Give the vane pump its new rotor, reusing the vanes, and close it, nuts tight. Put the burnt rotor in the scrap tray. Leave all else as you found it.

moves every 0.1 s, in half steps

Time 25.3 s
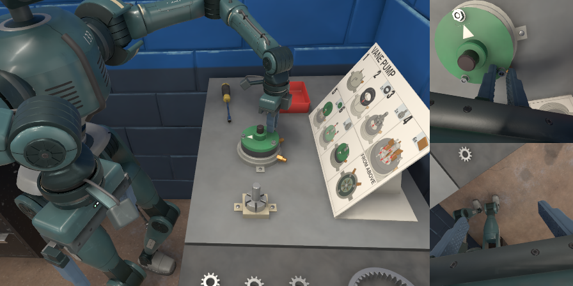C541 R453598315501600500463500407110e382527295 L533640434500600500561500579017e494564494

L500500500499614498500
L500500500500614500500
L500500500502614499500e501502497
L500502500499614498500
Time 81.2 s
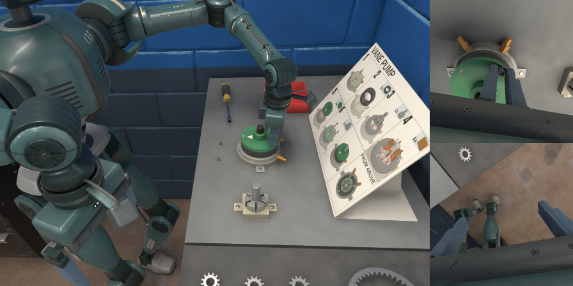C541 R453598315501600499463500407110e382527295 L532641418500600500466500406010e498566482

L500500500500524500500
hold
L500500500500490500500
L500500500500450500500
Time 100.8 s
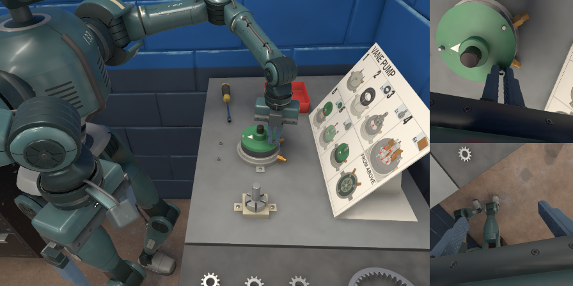C541 R453598315501600500463500407110e382528295 L532640418500600500599500485009e498564482

L500502500500390500500
L500502500501390502500
L500500500501390502500e501494496
L500500500501392502500
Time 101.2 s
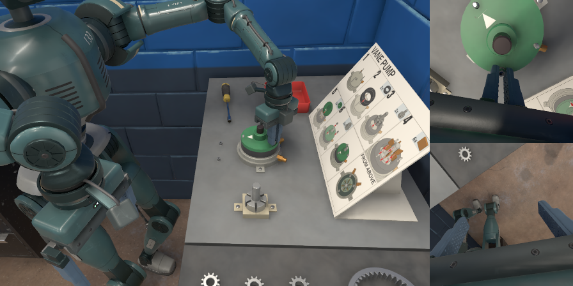C541 R453598315501600500463500407110e382528295 L532640418500600500577500564009e498563481

L499500498498392501500e499490498
L500500500498390501500
L500498500501390502500
L500498500501390502500e500488494
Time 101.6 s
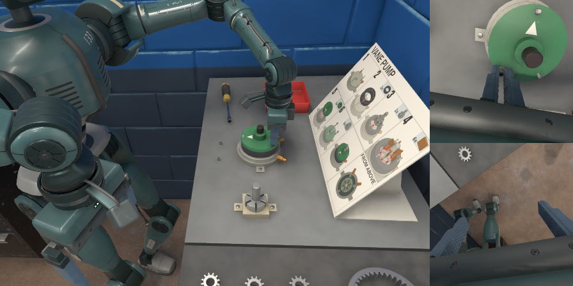C541 R453598315501600500463500407110e382528295 L532640418500600500505500600009e498561481

L499498498500390500500
L500498500500390500500
L500496500498392501500e499490498
L500496500498392501500
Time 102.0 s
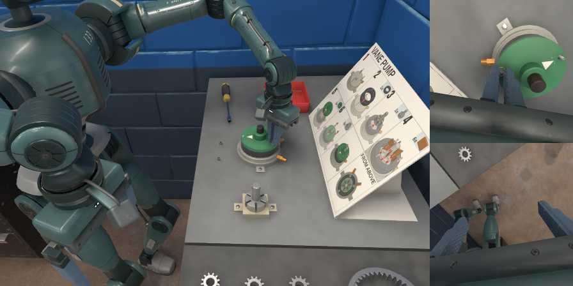C541 R453598315501600500463500407110e382527295 L532640418500600500429500571009e498559480

L499494498501390502500
L499492498501390502500e498486494
L500494500500416500500e498484494
L500500500500460500500
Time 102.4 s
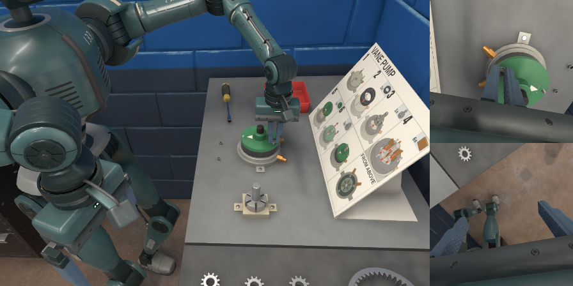C541 R453598315501600500463500407110e382528295 L532639418500600500400500509009e498557479

hold
hold
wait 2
L501490502
L499476503
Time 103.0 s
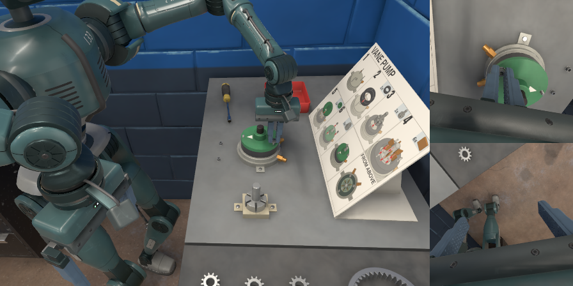C541 R453598315501600500463500407110e382528295 L532638418500600500400500508009e498556479

L496454501500508500500
L492442501500520500500
L482456504500540500500
L471480508500560500500e491486522
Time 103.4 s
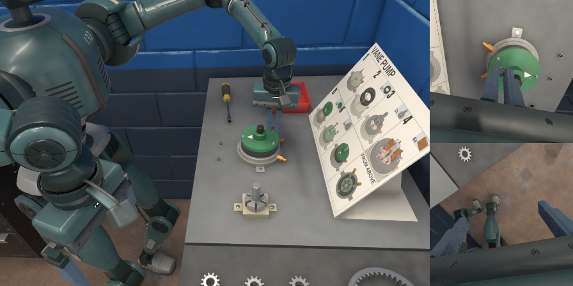C541 R453598315501600500463500407110e382528295 L530628419500600500403500525009e496552482

L462494512500584500500e493494526
L454498513500602500500e492500531
L450502514500608500500e492504531
L450502514499610498500e491502529
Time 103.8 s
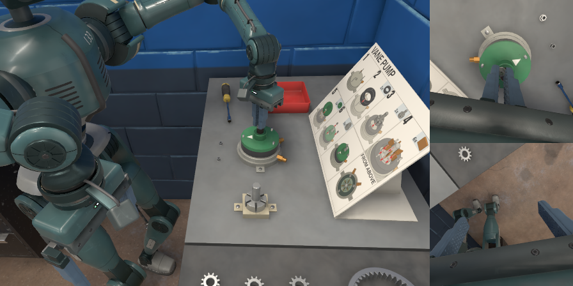C541 R453598316501600500463500407110e382528295 L520627421500600500444500583009e494552489

L448500515500612500500
L448500515502612499500
L450500514502612499500
L450502514500612500500e491502522
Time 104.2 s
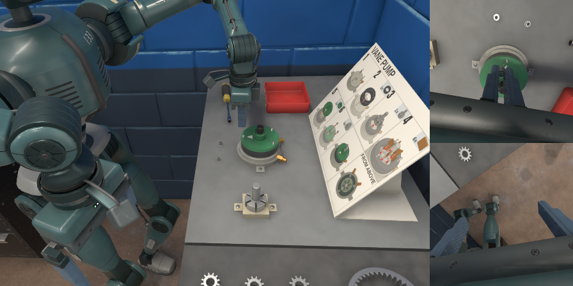C541 R453598315501600500463500407110e382528295 L509627424500600500526500597009e492553495

L450514514500612500500e492506520
L450530514500610500500e497516514
L454556513500602500500e502526510
L460576513500590500500e506532500
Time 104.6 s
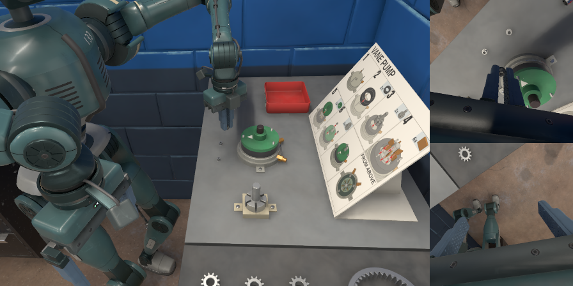C541 R453598315501600500463500407110e382528295 L498634427500600500589500546009e491556498

L469586509500568500500
L479586506500548500500
L488574502500526500500
L496556499
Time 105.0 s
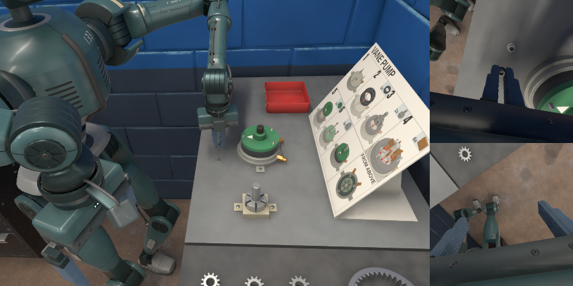C541 R453598315501600500463500407110e382527295 L493652429500600500600500509009e494565496

L500534500
L500516500
hold
L502506499500500500500
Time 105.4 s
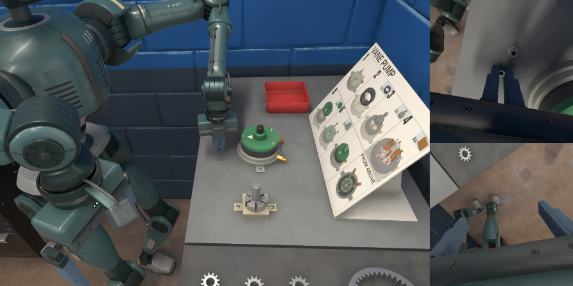C541 R453598316501600499463500407110e382527295 L492656429500600500600500509009e494567495

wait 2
L502502499
L502500499500500500511
hold
L501498502
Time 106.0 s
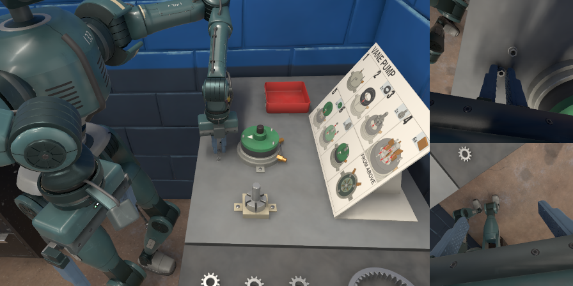C541 R453598315501600500463500407110e382528295 L493657429500600500600500508019e494567495

hold
L500496500
L500478500e498482505
L500456500
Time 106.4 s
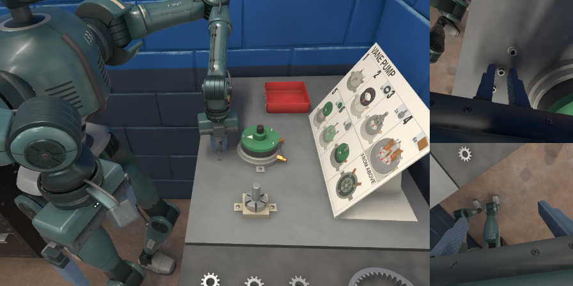C541 R453598315501600500463500407110e382527295 L493654429500600500600500508020e494565496

L504430501
L510412498
L529410498
L550420497500500500536e489464506
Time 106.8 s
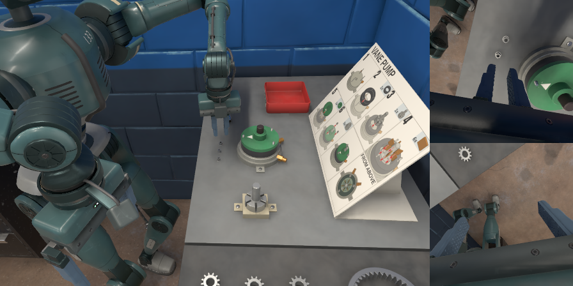C541 R453598316501600500463500407110e382527295 L496637429500600500600500508020e491558500

L574450494e498476494
L591478492e508494480
L591494492e512502474
L580498492
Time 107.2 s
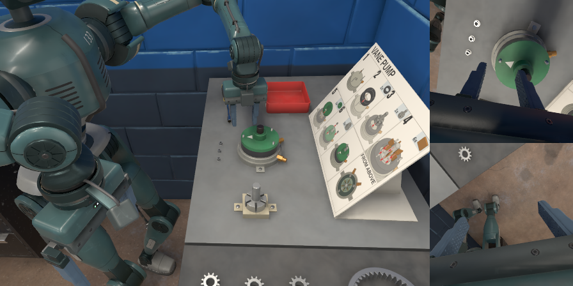C541 R453598315501600500463500407110e382528295 L514630427499600500600501509051e492555496

L557500494
L535504498
L517512500
L506524500
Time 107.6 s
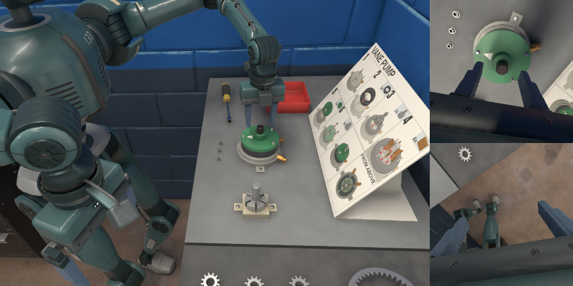C541 R453598315501600499463500407110e382528295 L523631427500600500600500508056e494557493

L502542499
L500550500
L500540500
L500524500
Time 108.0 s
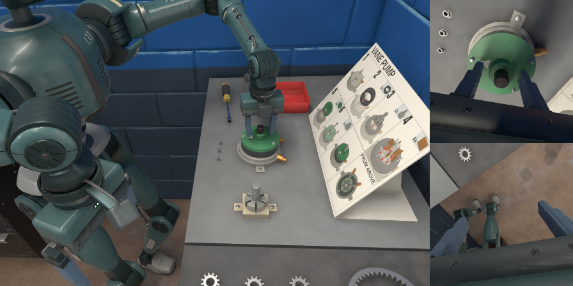C541 R453598315501600500463500407110e382528295 L523640427500600500600500508056e495561492

hold
hold
L500500500500500500460
L500500500500500500460
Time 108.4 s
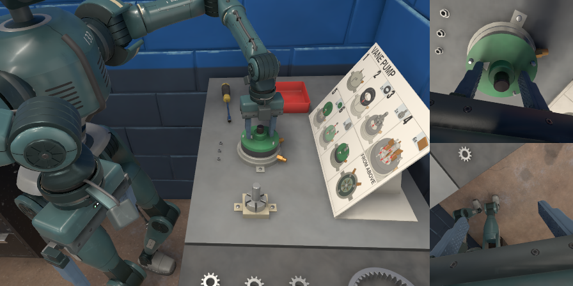C541 R453598315501600500463500407110e382528295 L523641427500600500600500508054e495562492

L500500500500500500460
L500500500500500500460
L500500500500500500462
hold
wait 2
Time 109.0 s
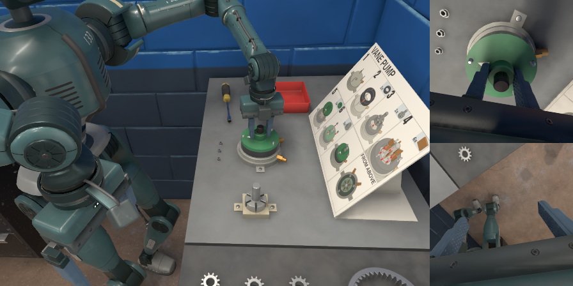C541 R453598315501600500463500407110e382528295 L523641427500600500600500509037e495562492

L500492500
L500480500e497486503
L499452498e494474507
L497432499e492468507
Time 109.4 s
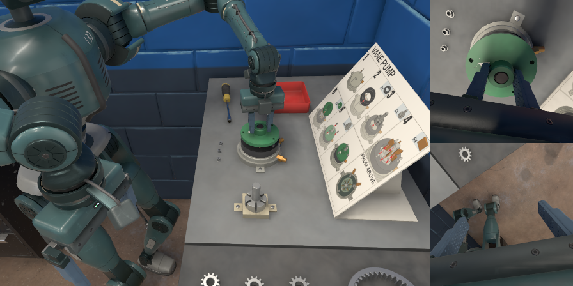C541 R453598315501600500463500407110e382528295 L523634426500600500600500509037e495559492

L500436500
L500454500
L494476496
L486492486
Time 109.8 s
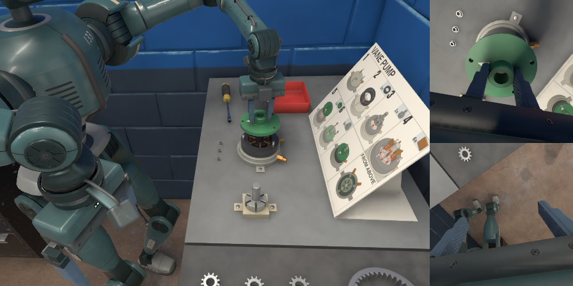C541 R453598316501600500463500407110e382528295 L522626426500600500600500509037e493555493

L472498470
L456500456
L440508441e511492460
L427518429e514494444
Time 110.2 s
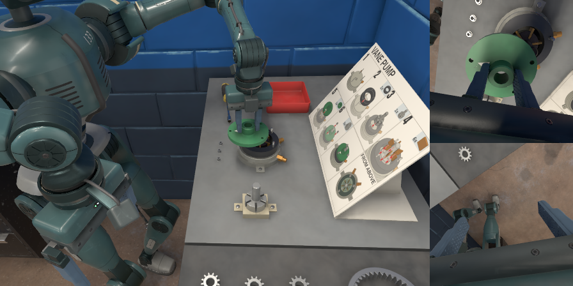C541 R453598316501600499463500407110e382528295 L512627415500600500600500509037e495554487

L423542424e517506430
L426566425e518522421
L434580435e515532424
L444584446e511542430
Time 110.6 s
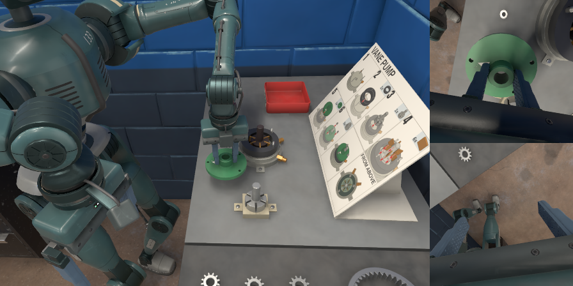C541 R453598315501600499463500407110e382527295 L496642399500600500600500508037e499558470

L463574463e506542447
L479560478e503532467
L492538490498500501500
L497518499
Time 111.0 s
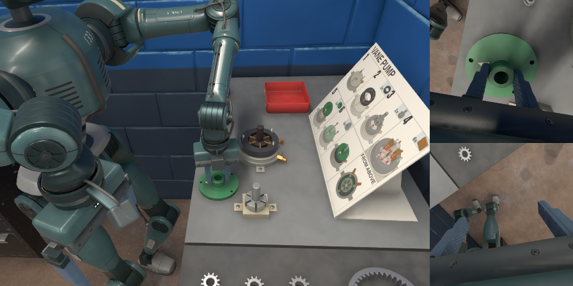C541 R453598315501600500463500407110e382528295 L492654395500600500600500509037e500565462

L500504500
hold
hold
L500504500500500500515
hold
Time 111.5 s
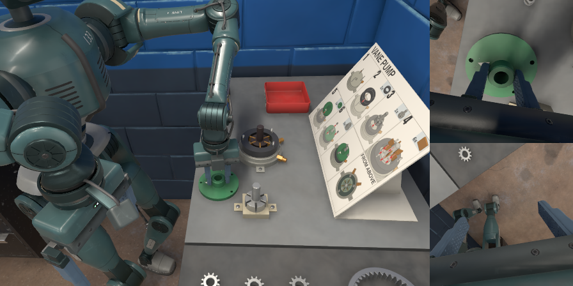C541 R453598316501600500463500407110e382528295 L492654395500600500600500508043e500566462

hold
hold
L501488502
L501468502
